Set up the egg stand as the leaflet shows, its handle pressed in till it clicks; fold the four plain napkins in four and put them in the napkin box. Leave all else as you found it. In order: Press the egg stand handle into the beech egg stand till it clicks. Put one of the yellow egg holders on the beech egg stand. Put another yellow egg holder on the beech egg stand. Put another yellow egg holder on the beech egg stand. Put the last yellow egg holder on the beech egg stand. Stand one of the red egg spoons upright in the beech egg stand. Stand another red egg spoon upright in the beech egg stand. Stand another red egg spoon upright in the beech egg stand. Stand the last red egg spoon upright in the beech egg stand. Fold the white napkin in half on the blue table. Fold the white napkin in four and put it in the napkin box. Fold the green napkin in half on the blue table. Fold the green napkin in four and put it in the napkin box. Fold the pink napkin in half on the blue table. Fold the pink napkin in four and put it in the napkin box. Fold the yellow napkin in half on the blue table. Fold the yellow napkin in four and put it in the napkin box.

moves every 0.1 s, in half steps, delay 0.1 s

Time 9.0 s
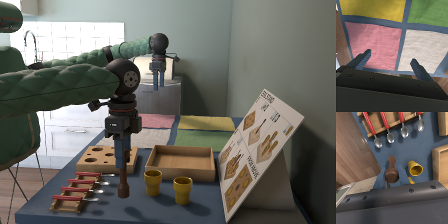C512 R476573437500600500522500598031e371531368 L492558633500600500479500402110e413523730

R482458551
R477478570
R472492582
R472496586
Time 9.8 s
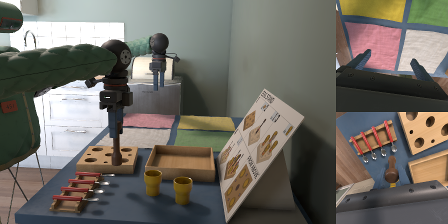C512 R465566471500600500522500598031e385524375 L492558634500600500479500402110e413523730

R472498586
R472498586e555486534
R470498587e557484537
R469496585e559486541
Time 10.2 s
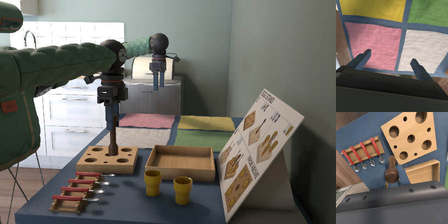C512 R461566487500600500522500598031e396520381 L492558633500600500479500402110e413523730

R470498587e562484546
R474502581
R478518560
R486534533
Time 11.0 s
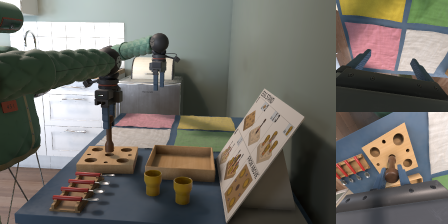C512 R454574508500600500522500598031e409521390 L492558633500600500479500402110e413523730

hold
hold
hold
hold
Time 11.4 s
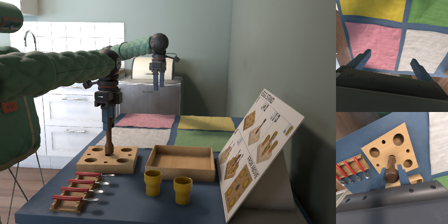C512 R454574508500600500522500598031e409521390 L492558633500600500479500402110e413523730

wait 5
R499500498
R499502498
R497506499
R497506499
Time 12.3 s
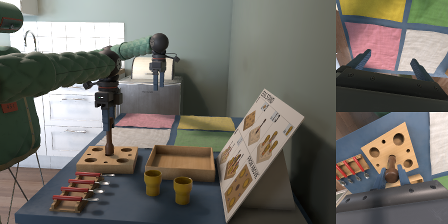C512 R454575508500600500522500598031e409521390 L492558633500600500479500402110e413523730

R497506499
R499504498
R497504499
R497506499
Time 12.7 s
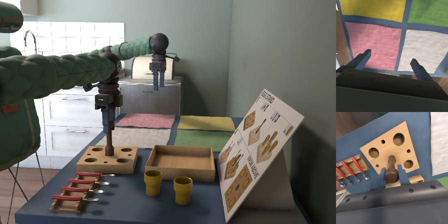C512 R454577508500600500522500598031e409522390 L492558633500600500479500402110e413523730

R497506499
R498506496
R498506496
R497506499
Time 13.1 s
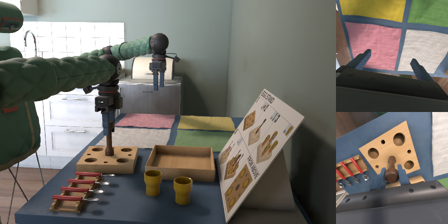C512 R454579508500600500522500598031e409523390 L492558633500600500479500402110e413523730

R497506499e505500504
R497506499
R497504499
R499506498
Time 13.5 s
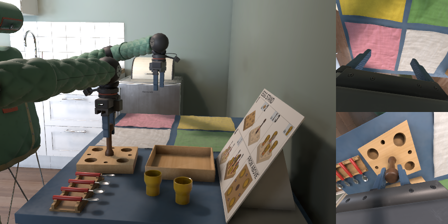C512 R454580508500600500522500598031e409523390 L492558634500600500479500402110e413523730

R499506498
R497506499
R497498499
hold
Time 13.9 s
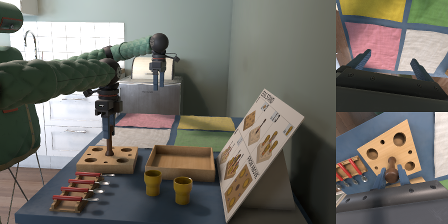C512 R454581508500600500522500598031e409524390 L492558634500600500479500402110e413523730

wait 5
R497502499
R497508499
R497514499
R497516499
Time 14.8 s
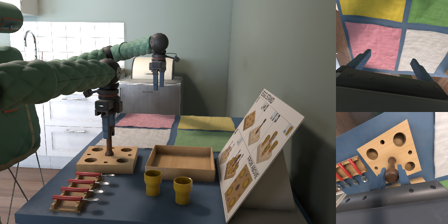C512 R454581508500600500522500598031e409524390 L492558634500600500479500402110e413523730

hold
hold
R497514499
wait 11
R497502499
R497504499
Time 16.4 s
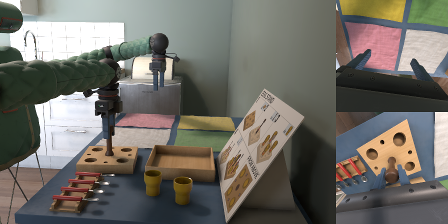C512 R454581508500600500522500598031e409524390 L492558633500600500479500402110e414523730

hold
R497500499
hold
hold
hold
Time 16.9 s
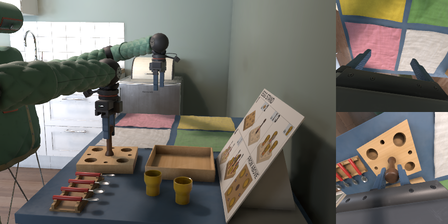C512 R454581508500600500522500598031e409524390 L492558633500600500479500402110e413523730

hold
hold
R497496499
R497494499
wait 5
R499496498500500500510
R499496498500500500521
hold
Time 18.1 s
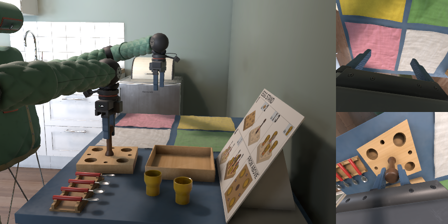C512 R454581508500600500522500598052e409524390 L492558633500600500479500402110e413523730

R497498499
hold
R497500499500500500504
hold
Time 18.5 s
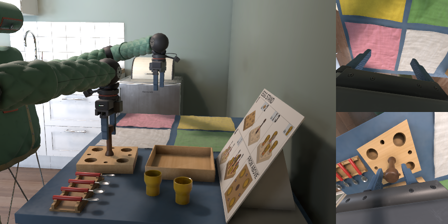C512 R454581508500600500522500598056e410524390 L492558634500600500479500402110e413523730

hold
hold
R497488499
R497476499
R499456498
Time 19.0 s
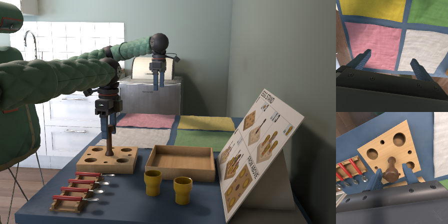C512 R454579508500600500522500598056e409523390 L492558633500600500479500402110e413523730

R500440496500500500503
R504436486502498499500e490476499
R513446474502498499505e484482493
R528464455500496500500e481496486
